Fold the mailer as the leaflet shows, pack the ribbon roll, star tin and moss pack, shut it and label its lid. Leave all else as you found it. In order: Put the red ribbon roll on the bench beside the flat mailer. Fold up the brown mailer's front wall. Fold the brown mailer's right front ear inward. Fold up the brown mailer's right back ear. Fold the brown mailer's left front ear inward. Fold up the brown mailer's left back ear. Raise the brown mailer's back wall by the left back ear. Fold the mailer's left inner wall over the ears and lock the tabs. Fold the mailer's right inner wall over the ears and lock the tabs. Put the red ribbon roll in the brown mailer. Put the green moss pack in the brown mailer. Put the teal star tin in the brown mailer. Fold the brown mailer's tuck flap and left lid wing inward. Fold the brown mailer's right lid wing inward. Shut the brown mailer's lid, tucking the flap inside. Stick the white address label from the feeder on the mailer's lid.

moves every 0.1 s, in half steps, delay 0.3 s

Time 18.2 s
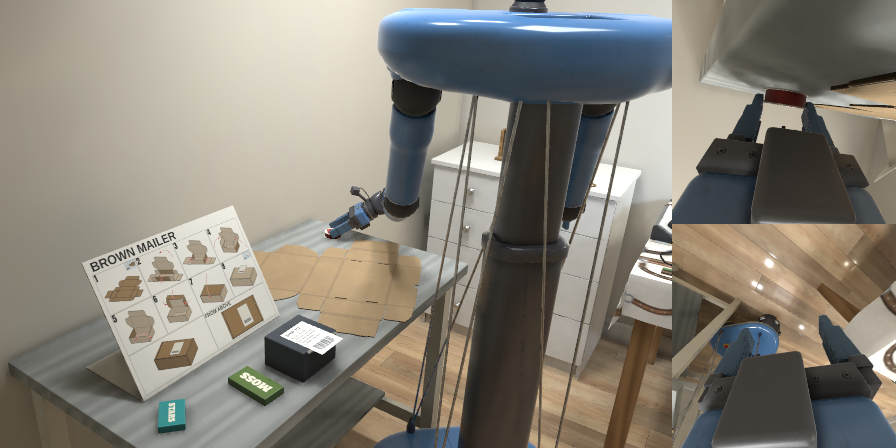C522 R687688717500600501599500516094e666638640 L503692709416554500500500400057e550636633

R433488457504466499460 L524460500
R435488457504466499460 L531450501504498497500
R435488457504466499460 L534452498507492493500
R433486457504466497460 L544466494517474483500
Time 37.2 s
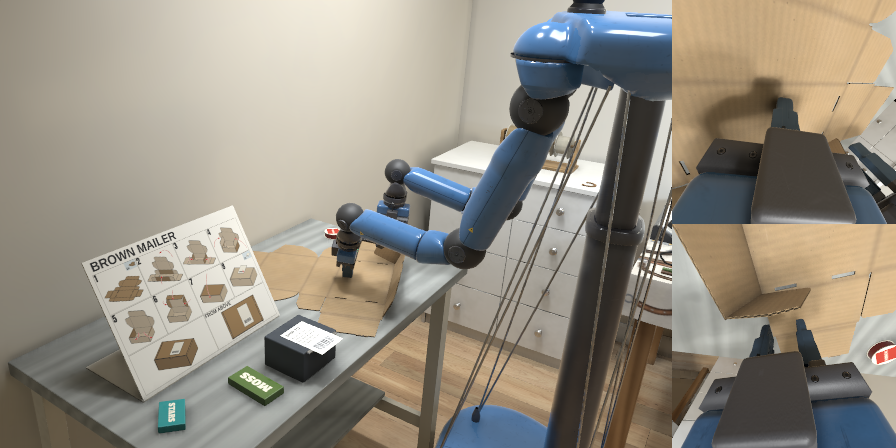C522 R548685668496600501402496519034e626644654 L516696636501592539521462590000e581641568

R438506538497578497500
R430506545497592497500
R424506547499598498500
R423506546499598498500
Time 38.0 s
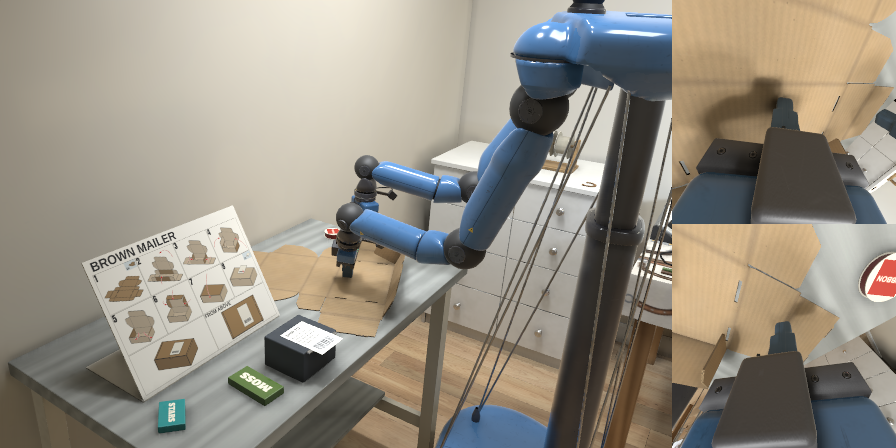C522 R526686682500600501466499594000e605635661 L516696636501592539521462590000e581641568

R457542511499518498500
R479542503500506500500
R489532491
R491516481
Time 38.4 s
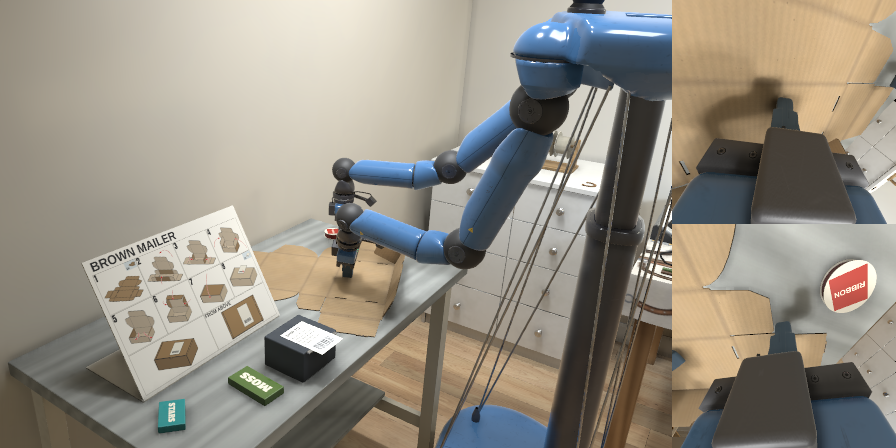C522 R512692688501600500509500600000e588622667 L516696636501592539521462590000e581641568

R491506484501500510500
R495502491501500526500
R495498491502498536500
R495498491503498537500
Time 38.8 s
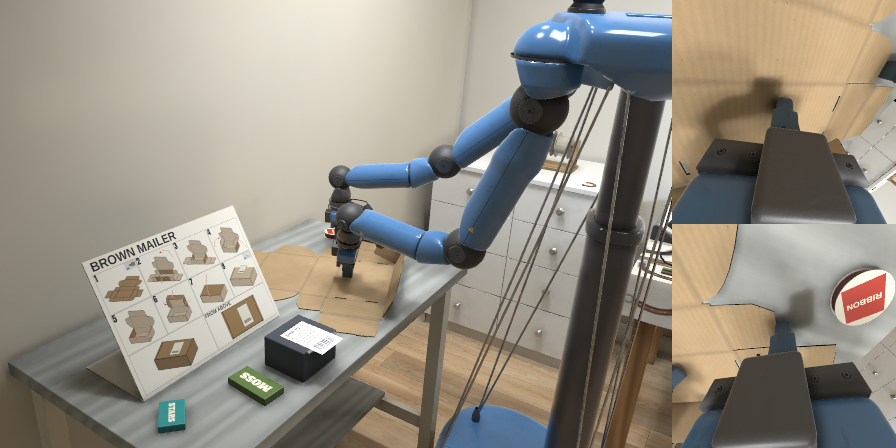C522 R510697686500600501511499599000e583618667 L516696636501592539521462590000e581641568

R496496490502508530500
R497492487500522516500
R497484484498522504500
R496476483497512500500
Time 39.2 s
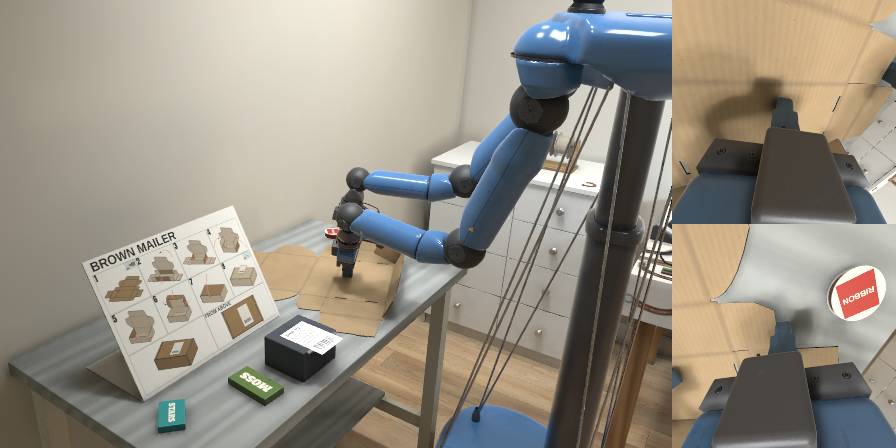C522 R510695686475597504513499599000e599631663 L516696636501592539521462590000e581641568

R493470477497504500500
R492468470
R490470458
R488478450496498498500
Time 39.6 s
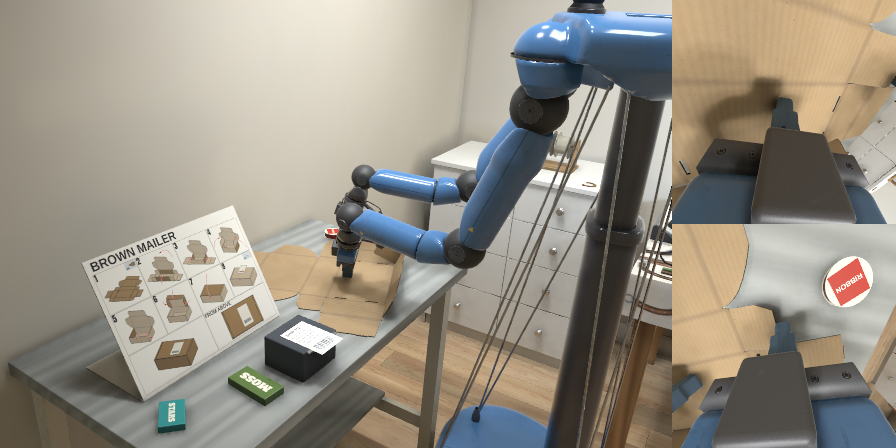C522 R510690684472595509526499597000e604634661 L516696636501592539521462590000e581641568

R484494439490494495500
R478508435482486492500
R478512437475484490500
R480518438467486486500
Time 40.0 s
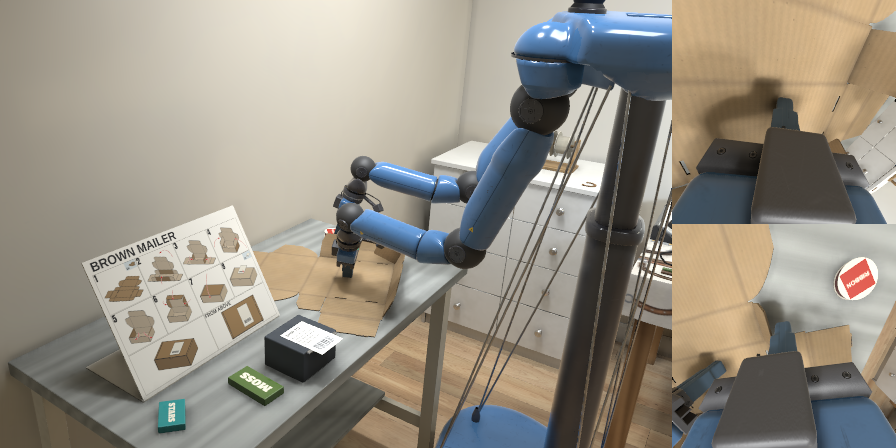C522 R509683676472596507525500597000e603634659 L516696636501592539521462590000e580641568

R481528442466492485500
R485536452467496486500
R489542462474496488500
R490542477481498493500
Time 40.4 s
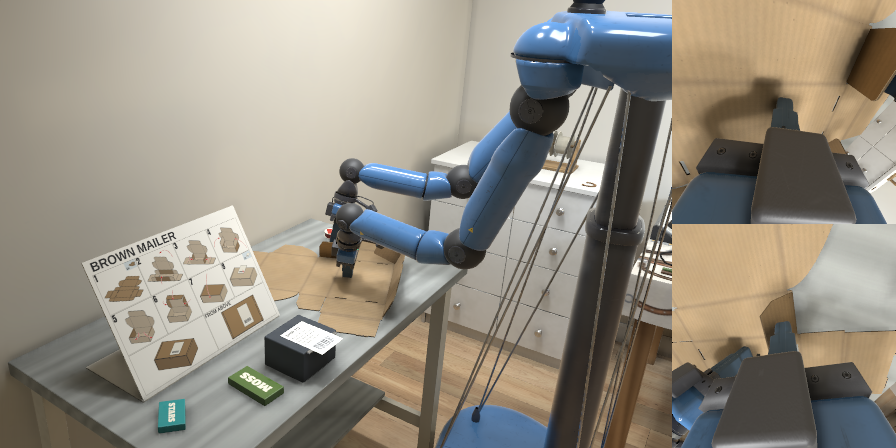C522 R505685661481597485516518597000e596630658 L516696636501592539521462590000e581641568

R492532488489500496500
R496516498496500498500
hold
hold
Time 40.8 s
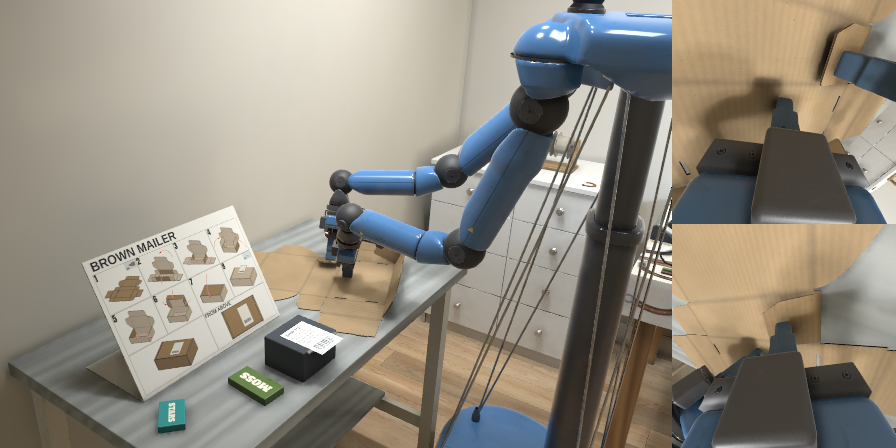C522 R503693654488594468516533593000e587623660 L516696636501592539521462590000e581641568

R499490511504500499500
R501466526513500497500
R504448544520502496500
R507444557524502495500
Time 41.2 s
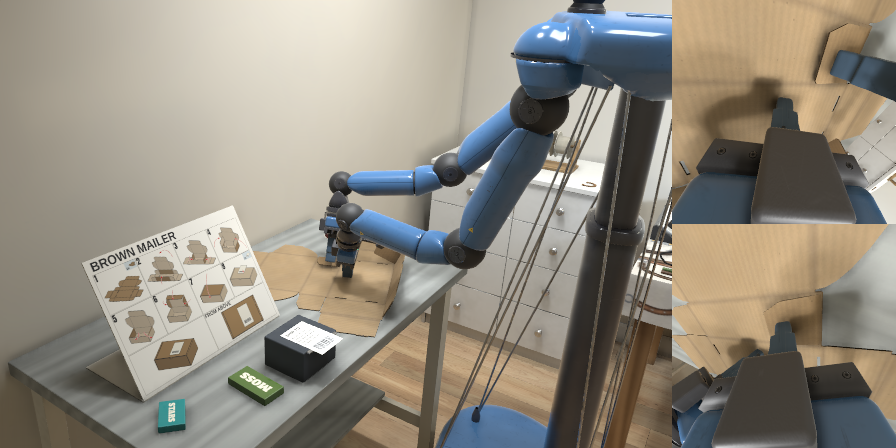C522 R503693654488594468516534593000e586622660 L516696636501592539521462590000e580641568

R509446556522502494500
R508444543513500497500
R504458529506500498500
R498484513
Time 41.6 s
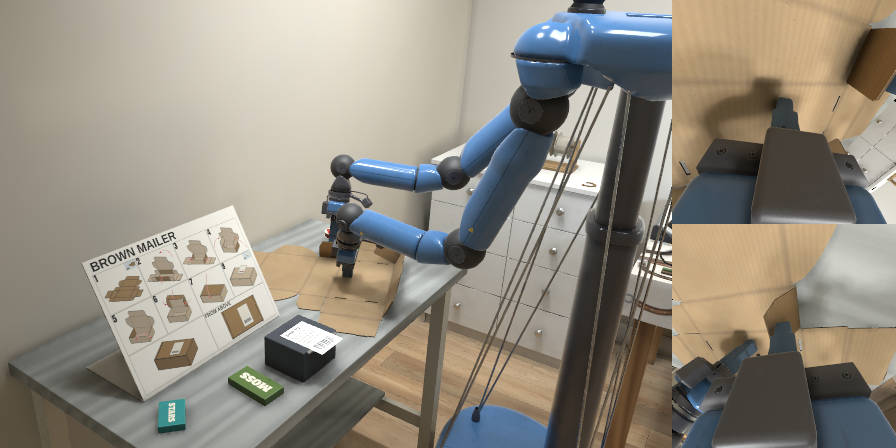C522 R505681663491598483518519597000e589624660 L516696636501592539521462590000e581641568

R495502504500500497500
hold
hold
hold
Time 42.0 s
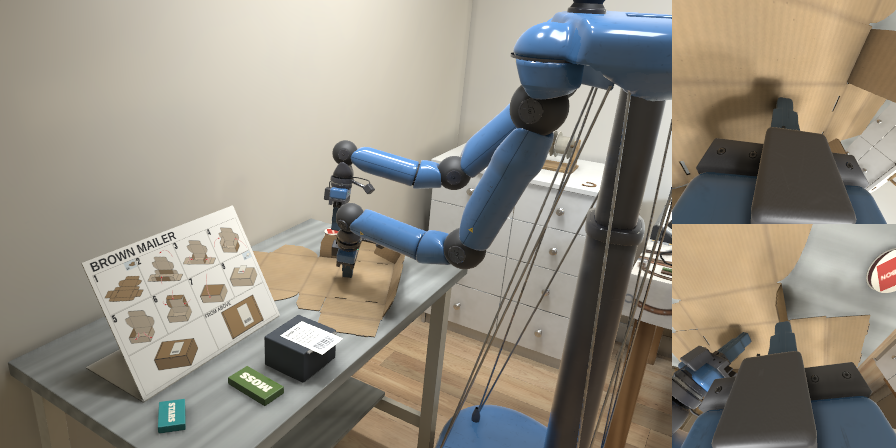C522 R507674668492599487518514597000e589624661 L516696636501592539521462590000e581641568

R506496500495500507500 L504518499497500500540
R516492494492498515500 L505500496497500500540
R523494475490498516500 L504470483495500497540
R526494451489498515500 L505442466493502498540
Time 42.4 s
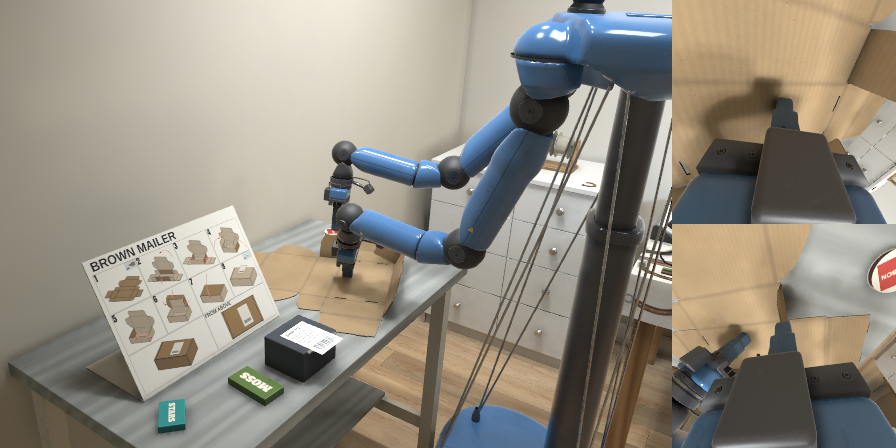C522 R507674668491599487518515597000e589624661 L516696636501592539521462590000e581641568

R526498435489498512500 L511428445490516506540
R521504429491498511500 L519432428488534513540
R515514429491498508500 L524440415487548522540
R511526430492498507500 L530448410485558526531
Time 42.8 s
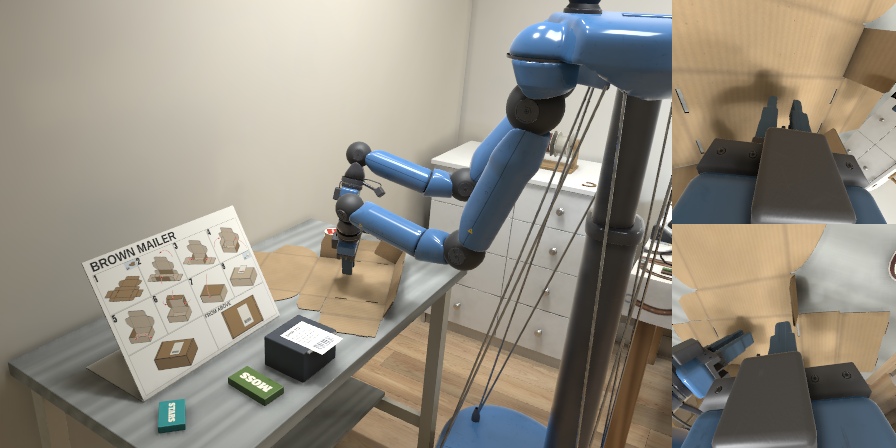C522 R512672661480596479514524596000e599632660 L517687631502594535523465591028e581642567

R505540432494498505500 L540456409484566527500
R502552435494500505500 L553466414483570526500
R500558442495500504500 L572480424480570523500
R499558453 L587492435480568520500
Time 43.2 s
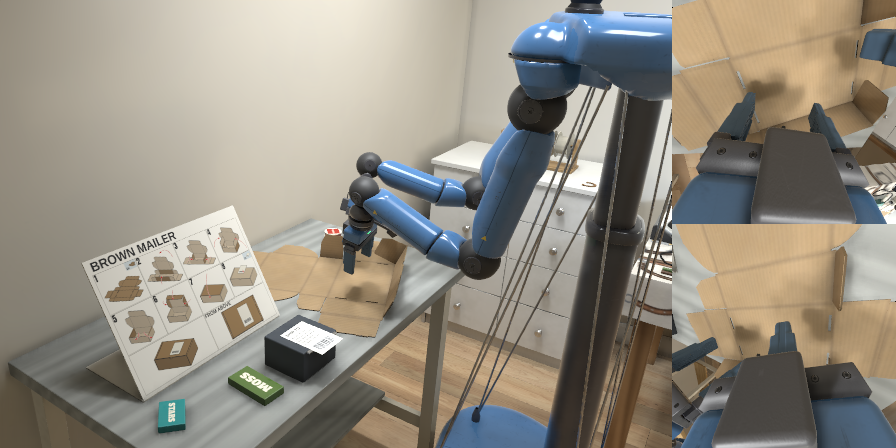C522 R515676645475593473511530595000e607637654 L523674612497597526560481578080e588644561

R500554473498500501500 L594498440479568518500
R502548490 L593502443479568518500
R500536497 L592510444479566516500
R500526500 L586522447481562511500
